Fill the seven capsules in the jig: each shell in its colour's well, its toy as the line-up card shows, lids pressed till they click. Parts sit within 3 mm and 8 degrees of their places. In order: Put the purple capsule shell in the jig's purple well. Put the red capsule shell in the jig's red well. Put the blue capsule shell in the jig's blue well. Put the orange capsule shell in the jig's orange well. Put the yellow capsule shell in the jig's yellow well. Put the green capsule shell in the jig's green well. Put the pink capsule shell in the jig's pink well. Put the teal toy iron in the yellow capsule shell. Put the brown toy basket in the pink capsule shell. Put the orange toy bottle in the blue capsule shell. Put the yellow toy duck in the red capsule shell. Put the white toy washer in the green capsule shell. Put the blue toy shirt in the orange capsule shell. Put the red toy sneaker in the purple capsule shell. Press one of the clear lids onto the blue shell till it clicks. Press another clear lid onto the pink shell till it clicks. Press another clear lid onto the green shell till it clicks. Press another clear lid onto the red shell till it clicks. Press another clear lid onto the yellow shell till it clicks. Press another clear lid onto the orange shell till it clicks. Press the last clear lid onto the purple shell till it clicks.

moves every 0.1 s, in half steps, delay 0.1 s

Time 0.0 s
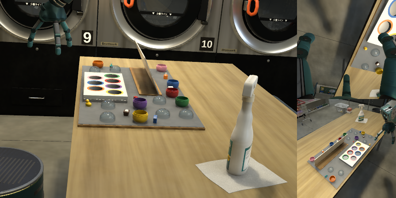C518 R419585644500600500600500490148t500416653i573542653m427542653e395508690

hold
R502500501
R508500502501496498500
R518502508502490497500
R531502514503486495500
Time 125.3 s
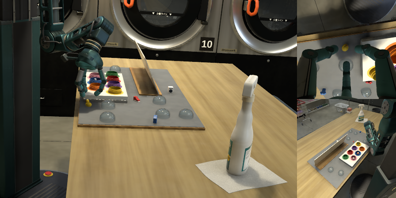C518 R454623637500600501552500585044t500470653i526515652m474515653e411589685

R500502500t500503500i498499500m503498500
R500516500t500506500i493496500m508496500
R500530500500496500500i491495500m505497500
R498536499t500506500i496498500m505497500
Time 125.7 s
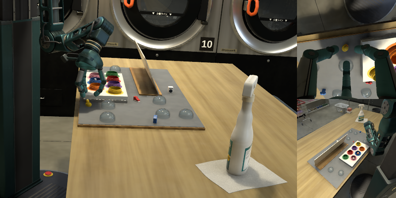C518 R454625637500600500552500585038t500473653i524514652m477514653e411589686

R498532499498496499500t500505500i496498500m504498500
R500518500t500503499i498499499m504498499
Rt500502500i499499500m502499500
Rt500503499i498499499m503498499
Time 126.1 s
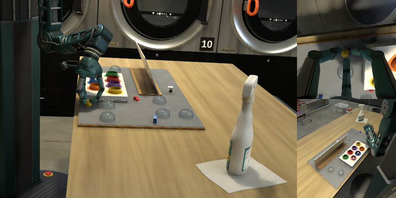C518 R454631637500600500550500587025t500479652i518511652m482510653e409589687

R500500500
Rt500503500i497498500m502499500
Rt500503501m503498501
Rt500503501i498499501m503498501
Rt500504500i497498501m504498500
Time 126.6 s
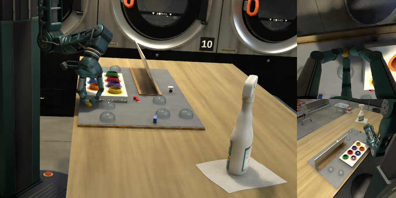C518 R454631637500600500550500587017t500483653i515509652m486508653e409589687

Rt500504500i496498501
Rt500501500i498499500
Rt500502499i498499498m503498498
hold
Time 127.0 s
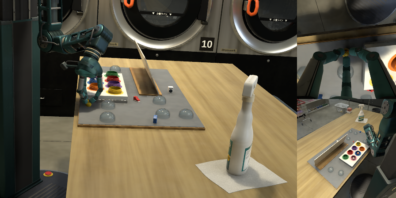C518 R454631637500600500550500587013t500486653i513508653m488507653e409589687

hold
hold
Rm501499500
R500498500
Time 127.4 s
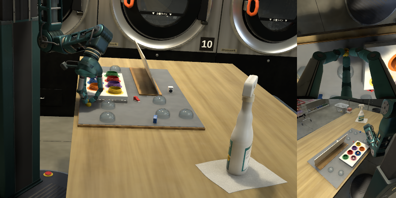C518 R454631637500600500550500587011t500486652i513508652m489506652e409589687

R500486500
R500474500
R501478498m502499499
Ri499499500
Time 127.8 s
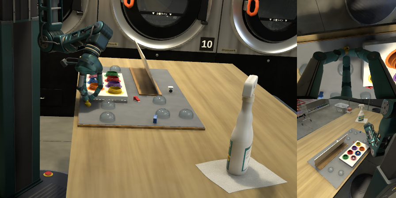C518 R454628637500600500550500587009t500487652i512507651m490506652e409589687

Rt500500501i498499501m499501501
Rt500501500i499500500m501500500
R500498500
R497486501500494500500t500496500i504502500m497502500
R497474501500488500500t500488501i510506501m489507501
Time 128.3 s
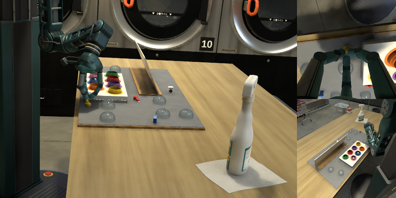C518 R454626637500600500549500587007t500488652i511506651m491505651e410589686

R497482501t500483500i514508501m484509501
R500494500t500486500i512507501m486508501
hold
hold
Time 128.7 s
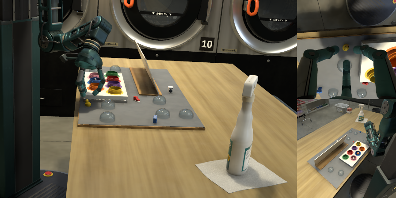C518 R454623637500600500545500589040t500471652i524514653m476514653e410589687

R500516500t500503500i497498500m503498500
R500532500500502500500t500510500i495497500m505497500
R497538501500504500500t500507500
R499532502500504500500t500505500i495497500m505497500
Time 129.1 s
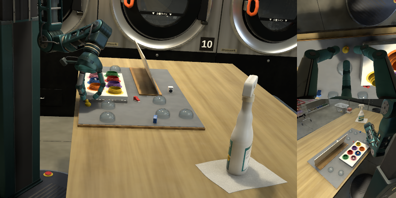C518 R454628637500600500546500589034t500476653i523513653m478513653e409589687

R500518500t500503500i495497500m505497500
R500506500t500503499i497498498m503498498
Rt500502500i498499500m502499500
Ri499499500
Rt500502501m501499501
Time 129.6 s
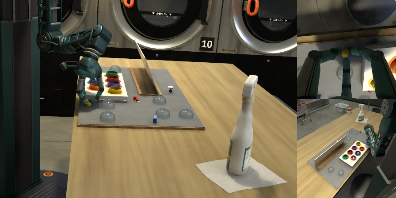C518 R454631637500600500547500588024t500480652i518510652m482510652e408589688

Rt500505500i496498500m504497500
Rt500505500i496498500m505497500
Rt500505500i496497500m505497500
Ri496497500m504498500
Rt500502499i497498499m503498498
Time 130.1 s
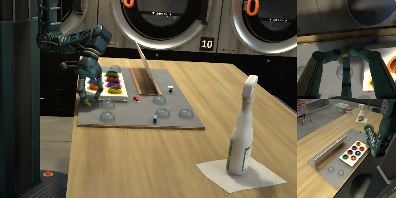C518 R454631637500600500547500588015t500485653i515508653m486508653e408589688

hold
hold
Rt500502499i499499499
Rm500499500
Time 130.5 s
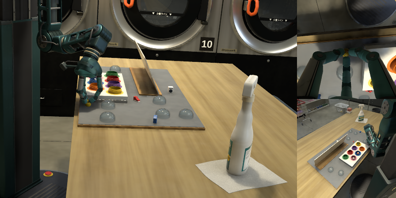C518 R454631637500600500547500588011t500486652i513507652m488507652e408589688

hold
hold
hold
R500498500
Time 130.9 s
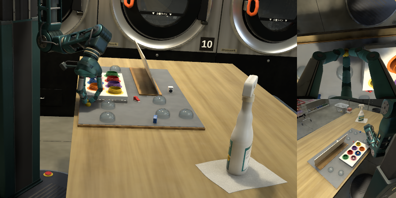C518 R454631637500600500547500588011t500486652i513507652m488507652e408589688

R500486500
R500474500
R500478500i498499499m502499499
hold
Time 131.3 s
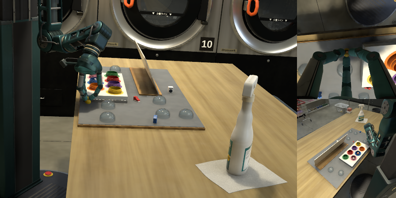C518 R453628637500600500547500588011t500487652i512507652m488507652e409589687

hold
Rt500502499
R502496501
R504480514500490500500
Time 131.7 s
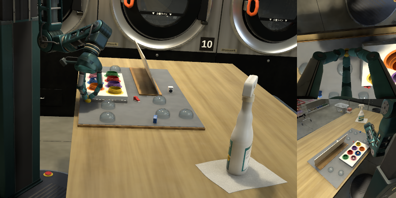C518 R453627637500600500547500588010t500487652i512507652m489506651e409589687

R507464527500480500500
R511464544500470500500t500501500
R516472556502464501500
R517478561502462501500
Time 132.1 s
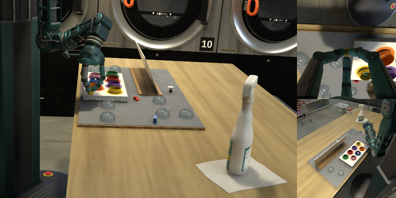C518 R455621644500600500532500595010t500487652i512507652m489506652e407589688

R516482563500462500500
R516486563501462498500
R518488564503462499500
R517490566502462501500
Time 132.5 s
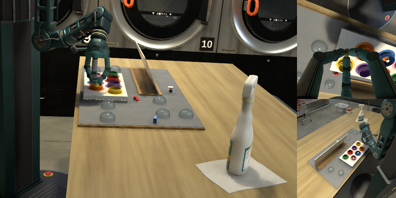C518 R459617657500600500503500600010t500487652i512507652m489506652e403589689

R519492567500462500500
R520494565501462498500
R520494565503462499500
R517496566503464499500
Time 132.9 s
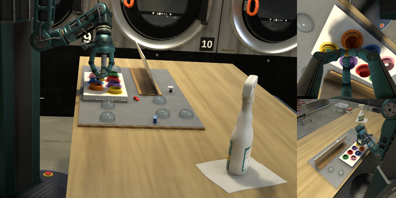C518 R463615672500600499475501597010t500487652i512507652m489506652e401589688

R518498568502462501500
R518500568502462501500
R520502568503462499500
R519504567501462498500
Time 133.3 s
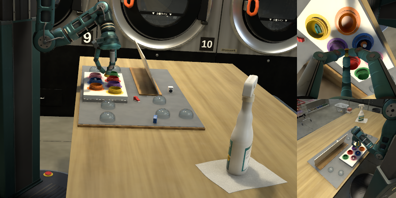C518 R467615686499600500449500586010t500487652i512507652m489506652e402589686

R518504564501462498500
R515504560502466501500
R514506550502472501500
R509504531501482498500
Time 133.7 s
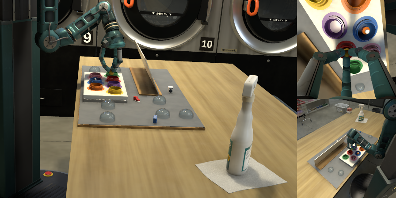C518 R471616700500600500428500569010t500487652i512507652m489506652e405589687

R503502511501494498500t500502499
hold
R499500497
R501502498
